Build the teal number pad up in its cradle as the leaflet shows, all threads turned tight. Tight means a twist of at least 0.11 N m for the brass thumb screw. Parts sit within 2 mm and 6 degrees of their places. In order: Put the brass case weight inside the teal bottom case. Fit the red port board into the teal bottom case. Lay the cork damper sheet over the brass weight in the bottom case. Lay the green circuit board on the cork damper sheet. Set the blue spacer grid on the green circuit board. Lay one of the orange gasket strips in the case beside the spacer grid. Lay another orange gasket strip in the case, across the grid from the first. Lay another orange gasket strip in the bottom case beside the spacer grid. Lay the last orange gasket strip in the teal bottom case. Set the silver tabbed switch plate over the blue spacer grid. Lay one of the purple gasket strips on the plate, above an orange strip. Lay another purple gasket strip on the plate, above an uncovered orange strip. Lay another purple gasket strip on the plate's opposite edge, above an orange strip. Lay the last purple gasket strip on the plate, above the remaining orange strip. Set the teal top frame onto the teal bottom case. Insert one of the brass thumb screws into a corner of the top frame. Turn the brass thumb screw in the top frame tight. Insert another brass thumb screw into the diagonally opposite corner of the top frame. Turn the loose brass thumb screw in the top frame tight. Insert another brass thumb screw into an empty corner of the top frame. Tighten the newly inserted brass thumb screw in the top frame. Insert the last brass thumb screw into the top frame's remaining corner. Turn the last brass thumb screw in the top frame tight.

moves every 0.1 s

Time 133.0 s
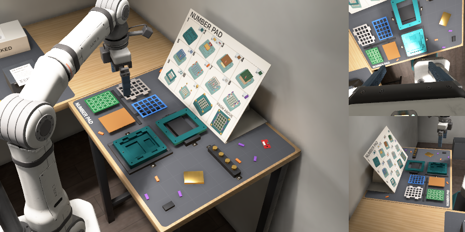C543 R460679483500600500538500407110e424636399

hold
R504503497500498500500
R510509493500494500500
R517516488500489500500
R523521483500484500464
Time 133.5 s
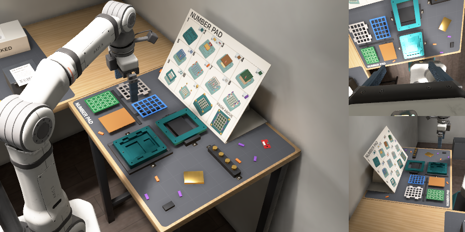C543 R465683480500600500548500412106e423636398

R530526478500481500500
R535530475500481500500
R537533474500481500500
R537533474500481500500
R537533473500481499500
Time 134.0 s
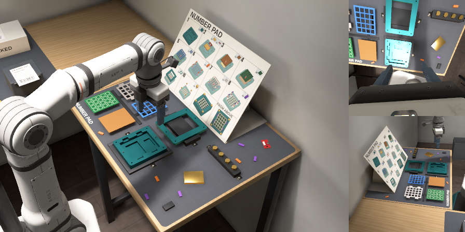C543 R483700466499600501575501434074e423636396

R538533473499481499500
R538533473499481499500
R538533474500481500500
R537534474500481500500
R537535474500480499500
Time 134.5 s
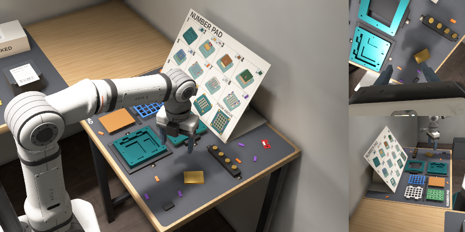C543 R503718452499600501593501464074e429636399

R533535477500480499500
R527534481500481499500
R519531488499481499500
R511527493499481499500
R504521497500485499500
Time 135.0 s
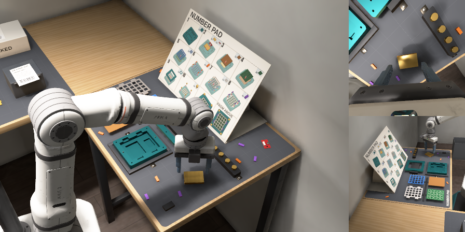C543 R514734445500600500600500498074e438638403

R501514499500492500500
R500507500500497500500
hold
hold
R500501500500500500500
R501505501500499500500
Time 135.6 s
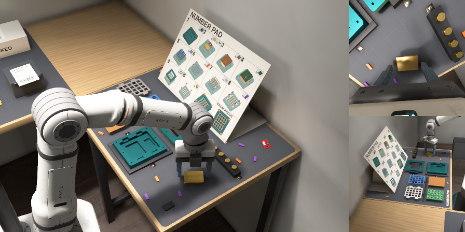C543 R514737445500600500600500503074e440638404

R502509501500498500500
R501509501
R501507500
R500504500
hold
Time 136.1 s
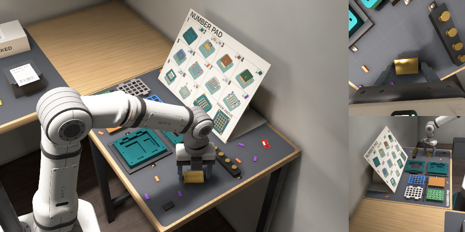C543 R514741445500600500600500505074e442638405

hold
R500499500500500500475
hold
hold
hold
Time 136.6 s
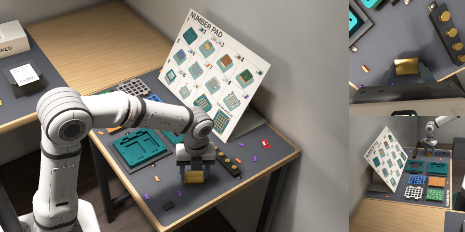C543 R514741445500600500600500505060e442638405

hold
hold
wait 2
R500491500500504500500
R498481501501509500500
R491472505502515501500
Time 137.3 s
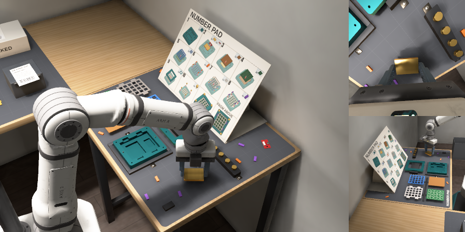C543 R514736445500600501600500496060e440638404

R482469510502519501500
R468475519501521501500
R456485526501521501500
R450494529502521501500
R449498529503521501500
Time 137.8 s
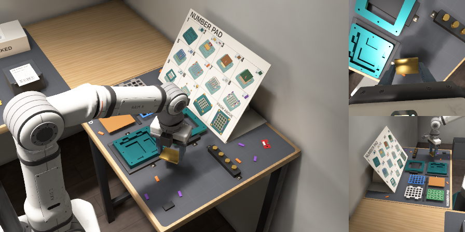C543 R494727457500600504591502459060e428636399

R449499530503522500500
R450500530502522500500
R454502527502521501500
R461505523503521501500
R472510516503521500500
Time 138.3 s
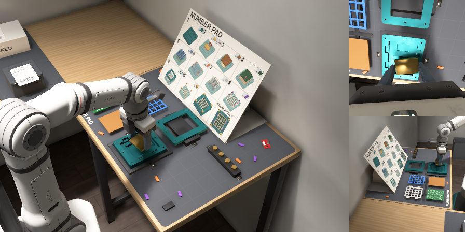C543 R471728471502600508568505427060e422636394

R483513511502520500500
R493513505502514500500
R498510502501507500500
R499505500
R500502500500501500500
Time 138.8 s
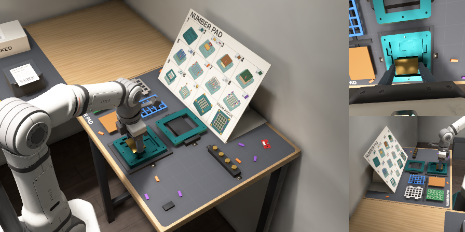C543 R467734473504599509555506416060e422636395

hold
hold
R500499500500498500500
R500500499
R500504499
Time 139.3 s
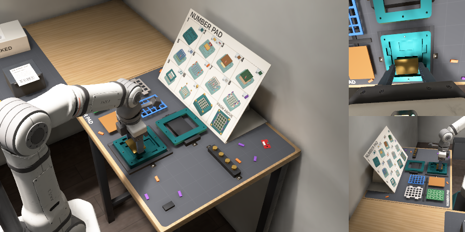C543 R467734473503599510556506417060e422636395

R500509499500499500500
R500509499
R500506500
R499503499
R499502498
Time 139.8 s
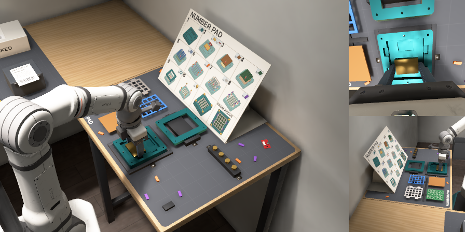C543 R467738472503600509556506418060e423636396

R500501498498500500500
R500502499495500501500
R500503499493500502500
R500502500494501503500
R500501500496500502500
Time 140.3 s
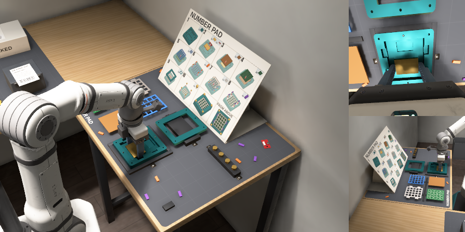C543 R467739472501600502556501417060e425636400

hold
hold
R500499500500500500510
R500499500500500500503
hold
hold
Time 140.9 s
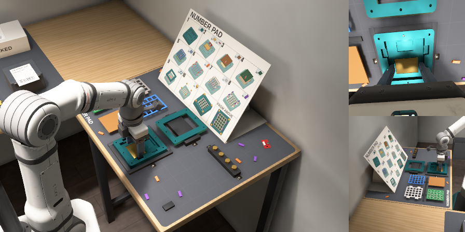C543 R467739472500600500556500417063e426636401

hold
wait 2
R500492500
R501483500
R504478499500502500500
R510478499500503500483
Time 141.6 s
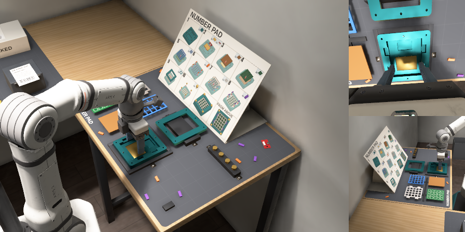C543 R468733472500600500555500417063e425636399

R529481497500504500500
R548486495500505500500
R558493493500506500500
R560497493500506500500
R560499493500505499500
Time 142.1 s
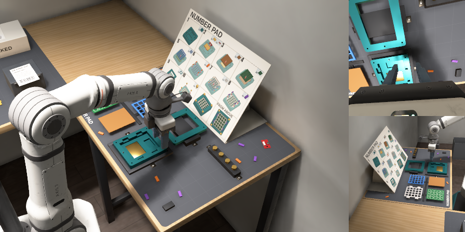C543 R488727469500600501548501413046e432637405

R561501493500505499500
R561501493500506499500
R561501494500506500500
R561500496499506500500
R561500498499506499500
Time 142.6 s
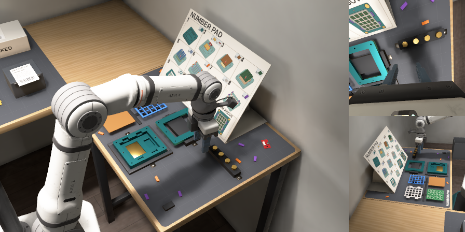C543 R523727466499600500538501408046e450642414

R561500501500506499500
R561500505500505499500
R560501509500505499500
R559501512500506499500
R558502515500506499500
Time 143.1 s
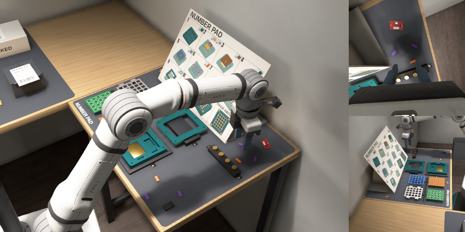C543 R555727468500600500529500404046e474656423

R556506518500506499500
R544513522500505500500
R530518524500505500500
R515520521500506499500
R507520513501506499500
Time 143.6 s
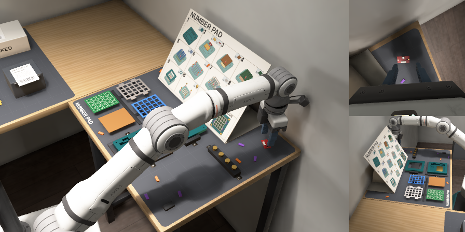C543 R575734479500600500519500402046e494678433

R502515505501504499500
R501512502
hold
R499501500
hold
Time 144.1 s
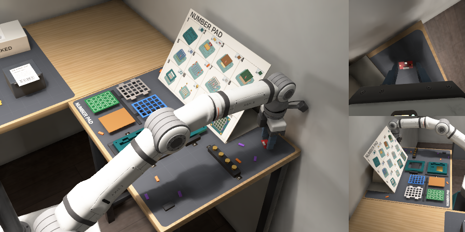C543 R576739480500600500515500401046e494679434

hold
R499501501500499500482
R498503502500498500500
R498505502
R499506500
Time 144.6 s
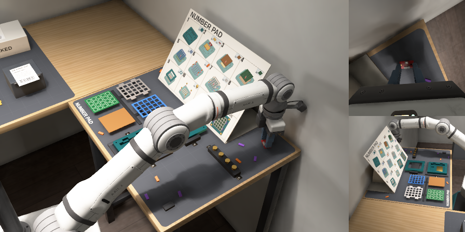C543 R575740481500600500517500401028e494679434

R500504500
R500501500
R500500500500500500480
hold
hold
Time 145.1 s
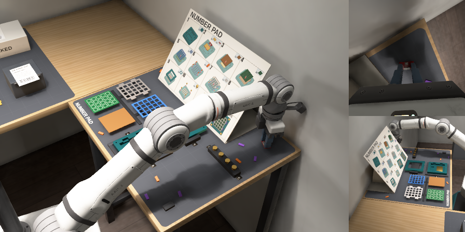C543 R575741481500600500517500401016e494679434

hold
hold
hold
R499491499500499501500
R498481497500497501500
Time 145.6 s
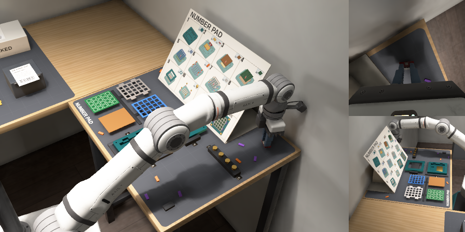C543 R575739480500600500518500402015e494679434

R494472489500496502500
R486470482500495502500
R467475483501494502500
R447483488501494502500
R436491496500494502500
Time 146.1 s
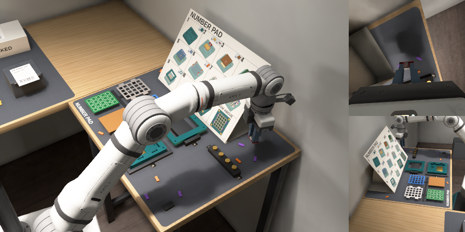C543 R558727474497600501527502404015e483663428

R434497501500494503500
R434500504500494503500
R433499504501494503500
R433499505501494503500
R434500505500494503500
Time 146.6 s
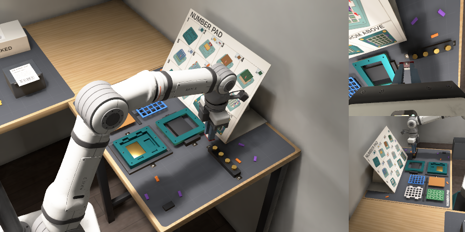C543 R523727476493600502538504408015e458646421

R435500505500495503500
R434499504500495503500
R434499504500494503500
R436501505500494503500
R444504504500494503500
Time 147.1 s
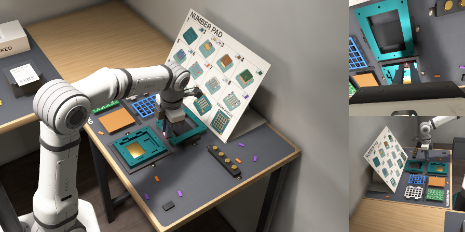C543 R492727478489599501546506411015e439639413

R454507503500494503500
R469512503500494503500
R483516502500494503500
R493516501
R498511500500498501500
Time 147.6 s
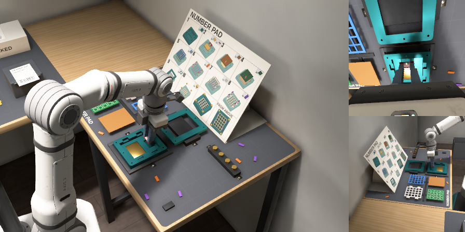C543 R478734479484599499554508416015e435638412

R500505500
hold
hold
R500504500
R500508500501501500500
R500507500
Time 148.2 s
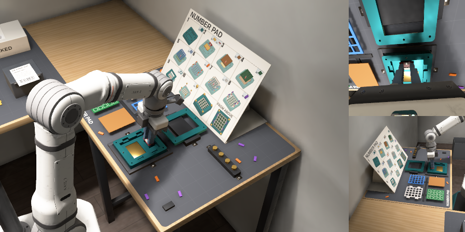C543 R478737479484599500554508417015e436639413

R501504500
R502503500
R502502500
R502502499500499496500
R501502500501499491500
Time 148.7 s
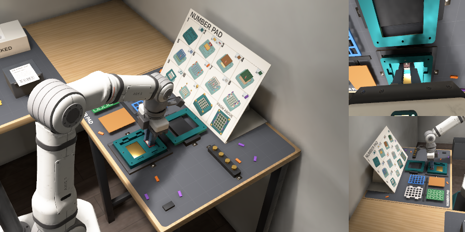C543 R478738479486599500555508417015e436639413

R500502500501500488500
R500502500501500489500
hold
R500500500500500498500
hold
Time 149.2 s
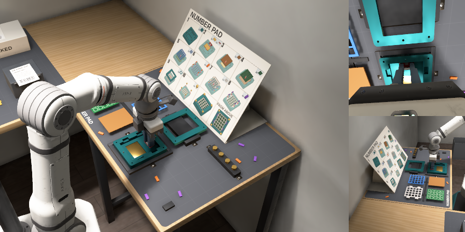C543 R478739479500600501555501417015e432638410

hold
R500500501500500500532
hold
hold
hold
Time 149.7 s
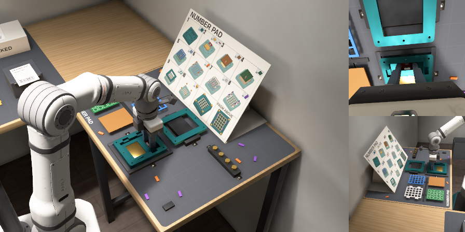C543 R478739480500600501556501417034e432638410

hold
hold
hold
hold
R500491499
R500482499500502500500
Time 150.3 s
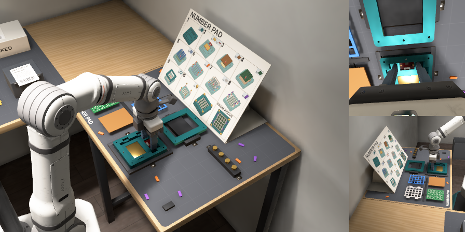C543 R478738479500600501556501417047e432638410

R497477501500510500500
R493478506500520500540
R482481514500532500540
R472486522500541500540
R465493527500546500540
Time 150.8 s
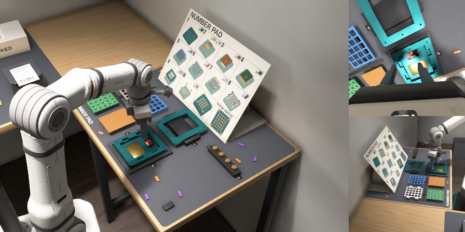C543 R471728485501600501515501401058e429637408

R464498528500547500540
R465504526500547501540
R468510524500547501534
R478516518500547500500
R487518510500545500500
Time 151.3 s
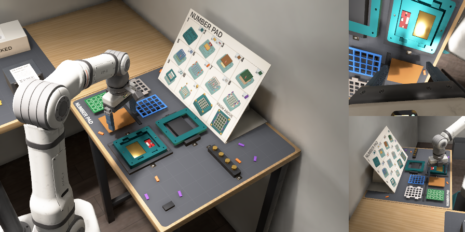C543 R455731498501600500436500423103e429638415

R495516504501532501500
R499511501501516501500
R501506500500505500500
R500502499500501500500
hold
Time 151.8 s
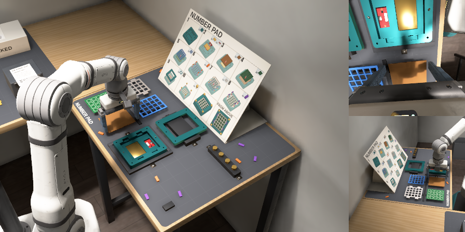C543 R453736499500600500416500446110e429639417

hold
R500501500500499500500
R500503499500498500500
R500505499
R500506500
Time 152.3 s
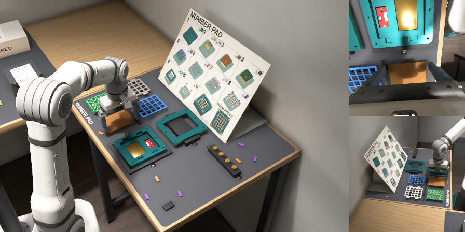C543 R453737498500600500417500445110e429639417

R500505500
hold
hold
R500499500501499500481
hold
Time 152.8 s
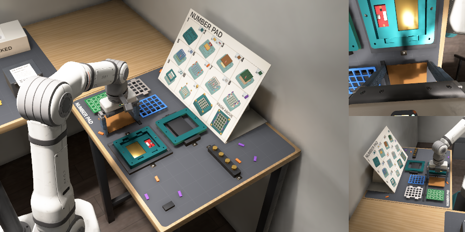C543 R453738498500600501417500444109e429639418

R500499500500500500500
hold
hold
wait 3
R500491499
R502482497499500499500
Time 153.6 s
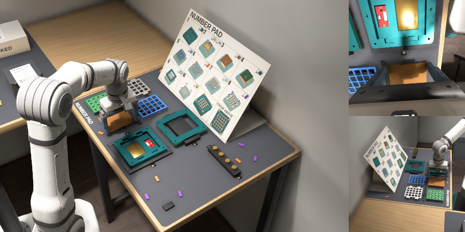C543 R453737498500600501417500444102e429639417

R509476488498500498500
R516476479497500497500
R522482470497500497500
R525490466497500497500
R526497465497500498500
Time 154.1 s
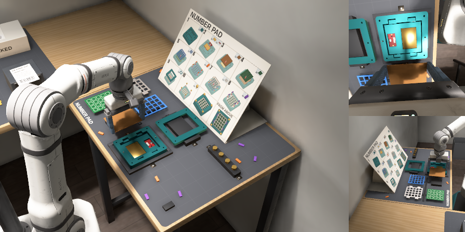C543 R460727488503600497417501444102e427637407

R526499465497500497500
R526500465497500497500
R525501466497500497500
R520504473498500497500
R514507481498500497500
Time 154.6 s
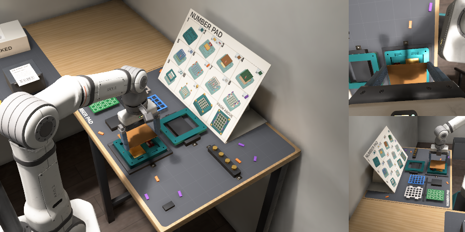C543 R475728469508599492417503444102e425636399

R508509490498500498500
R503509496
R500506500
hold
hold
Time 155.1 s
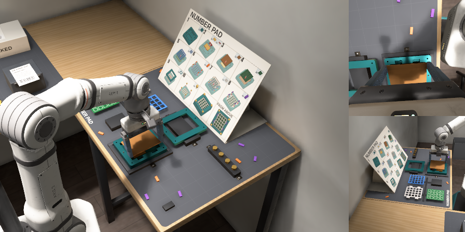C543 R477731467510599491417503444102e425636400

hold
R499503502
R497505503
R498506503
R499504501
R499503500
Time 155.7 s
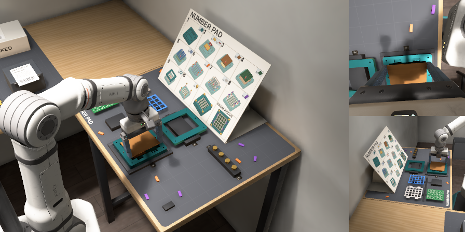C543 R476733467510599490417503444102e426636401

R499502499
R499501499499500501500
R500502500
R500503501498500501500
R500503501497500500500
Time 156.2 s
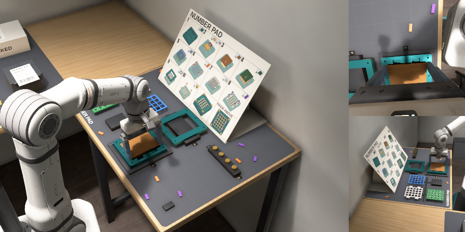C543 R475735467509599489417501444102e427636402

R499502502497500499500
R499502502497500499500
hold
hold
hold
R499500500500500500510
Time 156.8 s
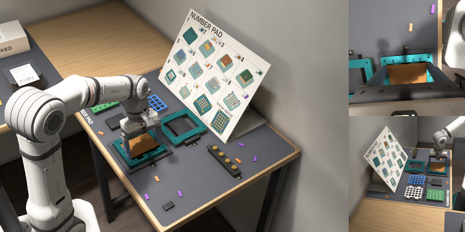C543 R475735468510598485417500444102e428637405

R499500500500500500506
hold
hold
R500500501
hold
hold
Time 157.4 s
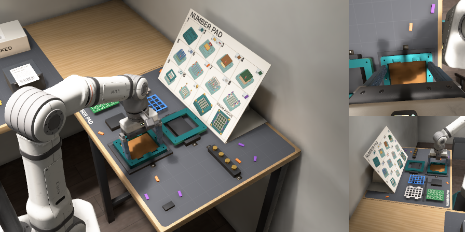C543 R475736468510598485417500444108e428637405

hold
R499491500501500500500
R497482503501500501500
R490479514502500501500
R482483527502501502500
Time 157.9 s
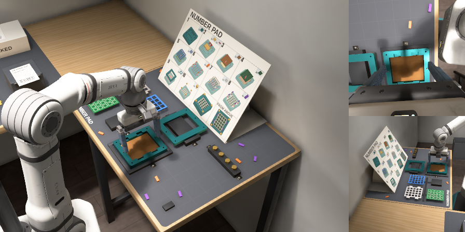C543 R473730470509599487417500444108e427636403

R474489537503501502500
R470495543503500502500
R468499545503500502500
R468500546503501502500
R468500546503501502500
